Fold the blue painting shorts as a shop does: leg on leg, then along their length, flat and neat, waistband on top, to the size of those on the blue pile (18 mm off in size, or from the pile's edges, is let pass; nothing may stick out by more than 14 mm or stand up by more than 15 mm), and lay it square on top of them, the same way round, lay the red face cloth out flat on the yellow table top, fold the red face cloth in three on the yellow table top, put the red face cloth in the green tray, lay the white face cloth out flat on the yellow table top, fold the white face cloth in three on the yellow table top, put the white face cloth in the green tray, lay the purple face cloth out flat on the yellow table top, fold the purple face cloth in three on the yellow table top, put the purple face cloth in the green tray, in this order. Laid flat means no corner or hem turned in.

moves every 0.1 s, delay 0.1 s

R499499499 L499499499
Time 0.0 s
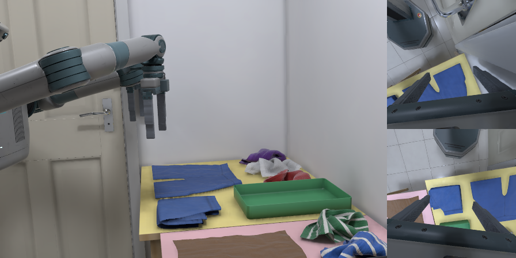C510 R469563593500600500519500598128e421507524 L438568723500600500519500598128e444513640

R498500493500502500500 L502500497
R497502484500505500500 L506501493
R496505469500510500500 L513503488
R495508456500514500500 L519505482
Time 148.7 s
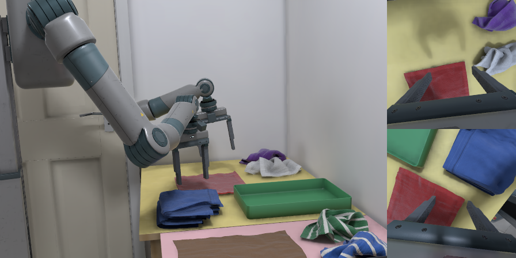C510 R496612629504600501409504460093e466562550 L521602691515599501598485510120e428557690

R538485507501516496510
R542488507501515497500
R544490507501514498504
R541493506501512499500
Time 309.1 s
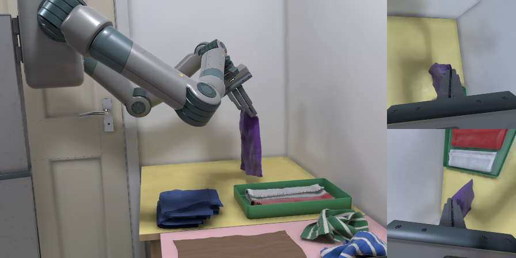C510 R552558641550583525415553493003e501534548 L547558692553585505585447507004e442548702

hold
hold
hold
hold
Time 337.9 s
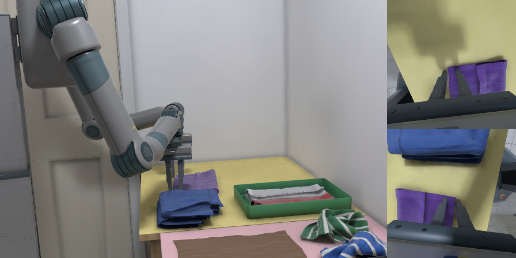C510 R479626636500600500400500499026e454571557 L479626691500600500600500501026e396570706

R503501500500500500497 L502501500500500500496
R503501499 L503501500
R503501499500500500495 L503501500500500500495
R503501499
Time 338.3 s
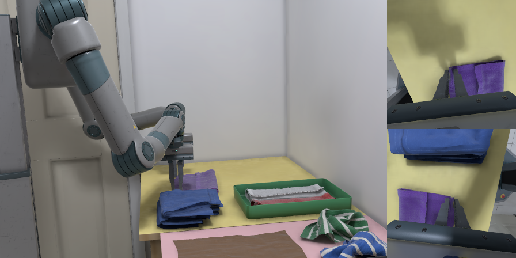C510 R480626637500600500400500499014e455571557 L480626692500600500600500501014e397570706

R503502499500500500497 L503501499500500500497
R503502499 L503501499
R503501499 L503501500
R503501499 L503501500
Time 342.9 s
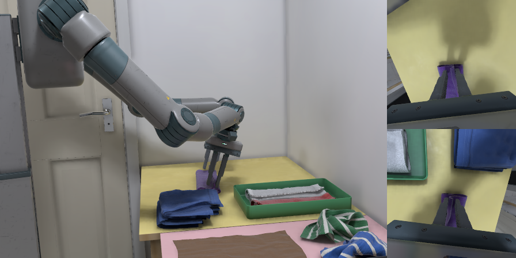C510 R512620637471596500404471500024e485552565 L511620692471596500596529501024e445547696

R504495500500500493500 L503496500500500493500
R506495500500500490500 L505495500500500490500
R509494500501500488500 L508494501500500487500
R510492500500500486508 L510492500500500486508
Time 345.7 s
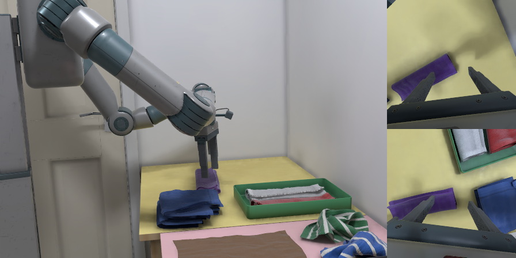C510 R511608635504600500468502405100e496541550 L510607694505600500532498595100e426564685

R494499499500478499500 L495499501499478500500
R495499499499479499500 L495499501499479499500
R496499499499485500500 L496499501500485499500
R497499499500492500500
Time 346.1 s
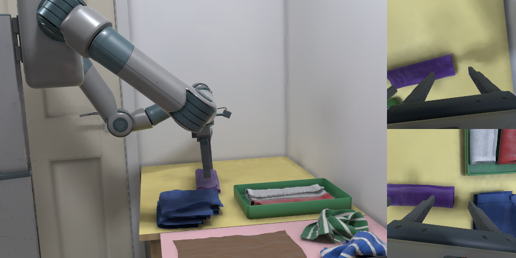C510 R509608634505600501494501400100e498538549 L509607695505600500506500600100e425565680

L498499500500497500500
hold
L499499500
hold
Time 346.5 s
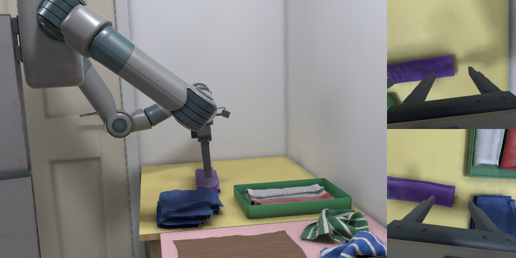C510 R509608634505600501501501400100e498538549 L508607695505600500499500600100e425566679

hold
hold
R499498501
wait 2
R499499500
hold
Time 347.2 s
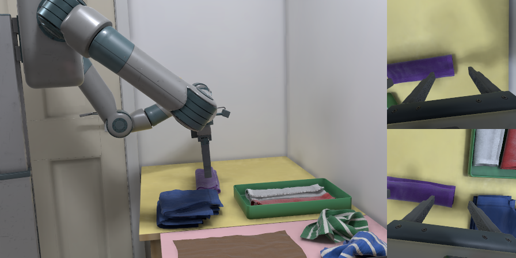C510 R509607634505600501501501400100e498538549 L508607695505600500499500600100e425566679

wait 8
R500504500501500501484 L498504500498500501484
R500510500503499502460 L498510499497500502460
R500519500505499503464 L498519498494500503460
R500525501506499504487 L498525497492499504483
R500529501505499504500 L498529498
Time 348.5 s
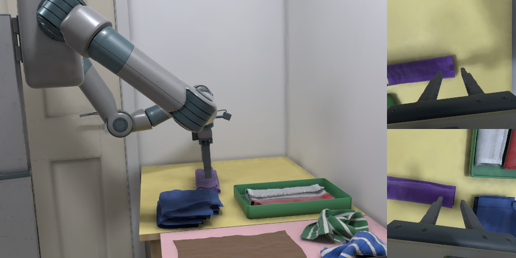C510 R509610634503600504501504400053e497539547 L508610694503600497499503600056e425565679

R500529501 L498529498496499502500
R499525501 L499525499
R498520500 L499519500
R499511500 L499511500
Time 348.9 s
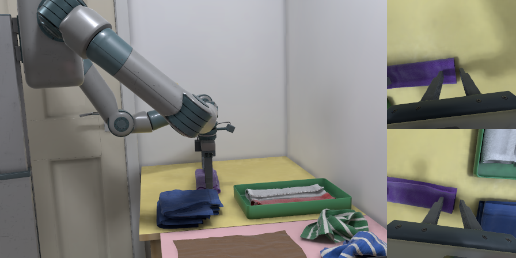C510 R509620634499600508502508400048e495542546 L508620694500600491498509600048e426565680

R499505500500500499497 L499505500500500499497
hold
hold
hold
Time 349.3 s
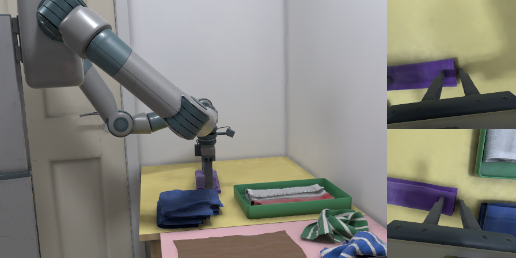C510 R509623634500600508502508400045e494543546 L508623694500600491498509600045e425565680

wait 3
R499500500 L499501500
R499501500 L499502500
L499503500
R499501500 L499503500
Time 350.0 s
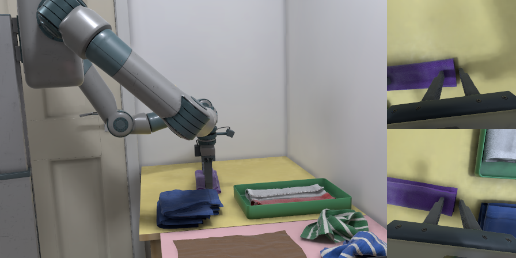C510 R509624634500600508502508400045e494543546 L508624694500600491498509600045e425566680

hold
R499501500
R499501500
R499501500 L499501500
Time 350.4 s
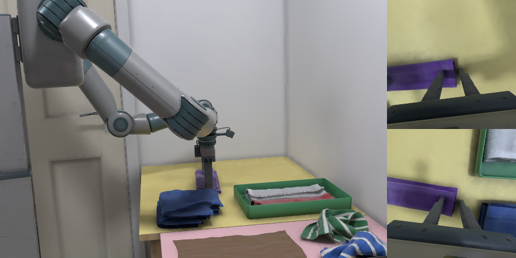C510 R509624634500600508502508400045e493543547 L508625694501600491498509600045e425566680

hold
R499501500 L499501500
L499501500
R499501500
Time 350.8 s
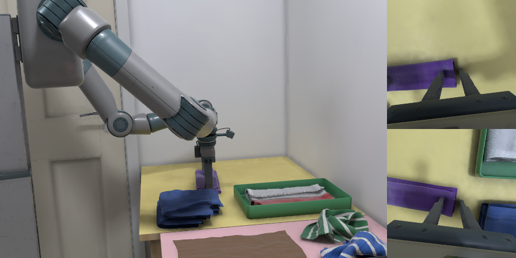C510 R509625635500600508502508400045e493543547 L508625694501600491498509600045e425566680

R499501500 L499502500
hold
R499501500 L499501500
R499502501500500500495 L499501499501500500495
R499502502 L499501498
R499501502500500500492 L499501498501500500494
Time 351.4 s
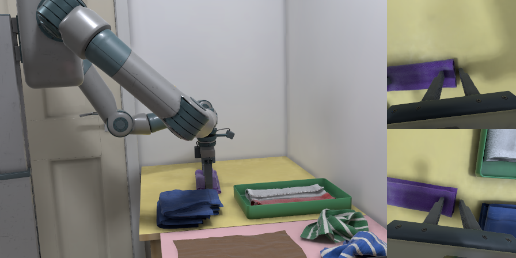C510 R509625635500600508502508400042e493544547 L508625694501600491498509600041e425565680

R499501502 L499501497
R499501502499500500491 L498501498501500500490
R499501503 L499502497500500500490
R499502502499500500495 L498502497501500501494
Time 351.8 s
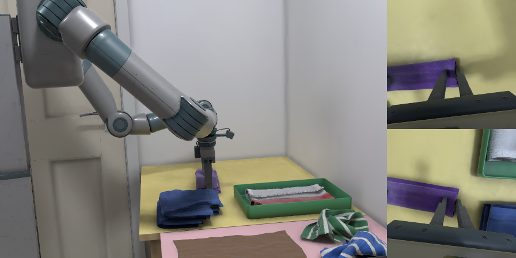C510 R509625636500600509502509400026e493544548 L508625692501600491498509600027e425566679

R499502503 L498502497
R499502503500500500493 L499501497501500500493
R499501503 L499502496500500500500
R499502502499500500493 L499502497500500500493
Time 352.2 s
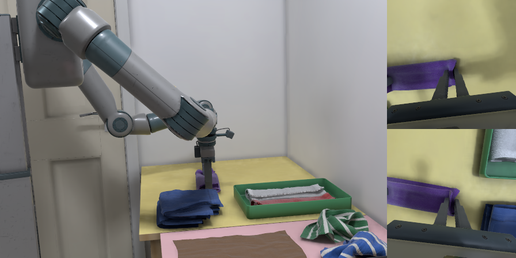C510 R509625637500600509502509400017e493544549 L508625691500600491498509600016e425566678

R499502503 L499502496
R499502504499500500493 L498502496500500500494
R499501504 L498502496
R499501504500500500493 L498502495500500500495
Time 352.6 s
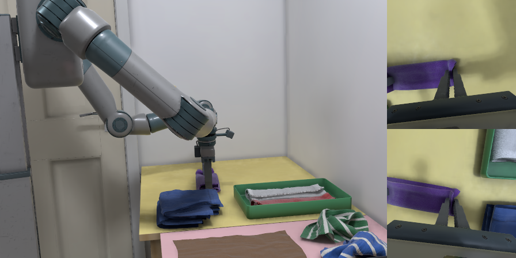C510 R509625638500600508502508400013e493544550 L508625691501600491498509600011e425566678

R499501504500500500493 L499502495500500501495
R499502503500500500494 L499502495500500501495
hold
R499501501
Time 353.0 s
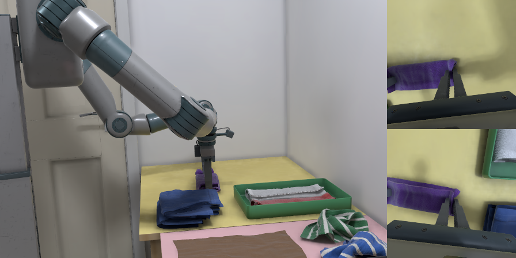C510 R509625639500600509502509400013e493544551 L508625690500600492498508600010e425566677

R499501501
hold
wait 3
R499497501 L498497499499500499500
R499491501500500499500 L498492499
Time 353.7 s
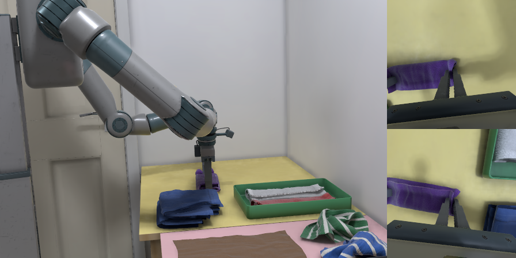C510 R509625639500600509502509400013e493544551 L508624689500600492498508600010e425566677

R499483500501500498500 L498485499499500498500
R499476500 L499478499499500497500
R500473499502501498500 L499474499499501497500
R500473500502501498500 L500474499499502496500
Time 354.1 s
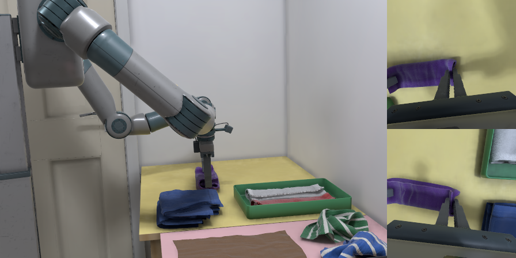C510 R509620639502600509502509400013e494543550 L508620689503600491498510600010e424566677

R501475500502503497500 L502475499499503496500
R502476500502504497500 L505476499499505496500
R504477499502506497500 L509477498499506496500
R505478497503506497500 L512478498499506495500
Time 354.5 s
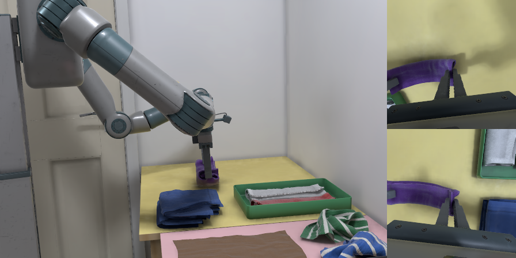C510 R510611639505599512499512401012e496541547 L509611689507599489503511599010e424566677

R506478497503506497500 L515478497499506495500
R508479497503506497500 L517479496500506495500
R510479496502506497500 L521479495500507495500
R511481496502506497500 L524480495500507495500
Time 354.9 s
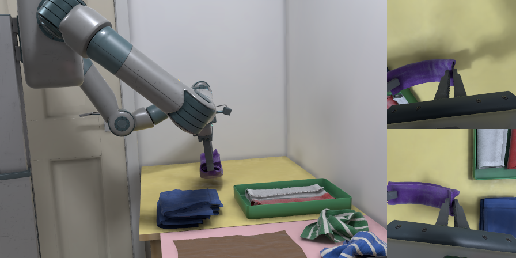C510 R512604638510598515492516402012e497539544 L514604688511599488511511599010e427565678

R512481496502506497500 L526482494499506494500
R512483496502506497500 L527482494499506494500
R511486495502505498500 L525485495500505495500
R508489496502504498500 L520488496500504496500
